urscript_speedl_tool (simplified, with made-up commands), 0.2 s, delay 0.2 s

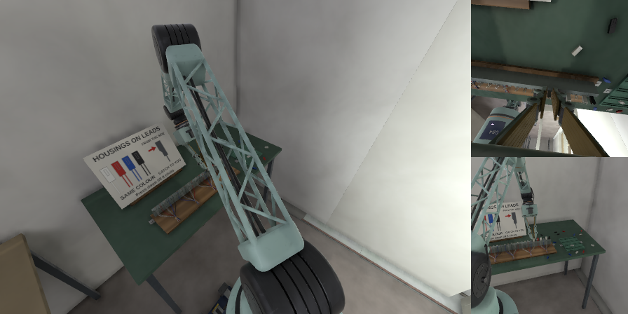R -174 725 792, 44 82 -36, 64 -1 76, 14. Camera 820, 0 65 76, 100 0 0

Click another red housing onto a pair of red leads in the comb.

speedl(in_tool([-0.020, 0.001, -0.029, 0.00, 0.00, 0.00]), a=5)
rq_move(218)
